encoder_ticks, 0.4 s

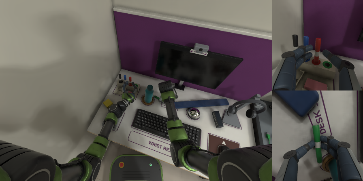R joints -6 8 91 -23 -72 -138, 552 -202 767, -8 5 -100, -82 56 10, 11, tips 0 -14 144, 12 14 146, -12 14 146. L joints -15 -1 77 113 -32 -27, 642 45 853, 100 -7 0, -7 -100 0, 26, tips 0 22 146, 12 -21 147, -12 -21 146. Torso joints 607. Base. Head 0 57. Camera 103 0 1599, 54 0 -84, 0 -100 0
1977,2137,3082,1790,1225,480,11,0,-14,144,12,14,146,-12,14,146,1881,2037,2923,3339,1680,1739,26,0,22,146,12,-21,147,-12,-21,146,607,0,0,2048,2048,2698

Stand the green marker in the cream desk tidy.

2002,2133,3137,1845,1189,475,0,0,-2,139,12,4,142,-12,4,142,1902,2010,2977,3293,1681,1790,54,0,39,146,12,-38,147,-12,-37,146,607,0,0,2048,2049,2697
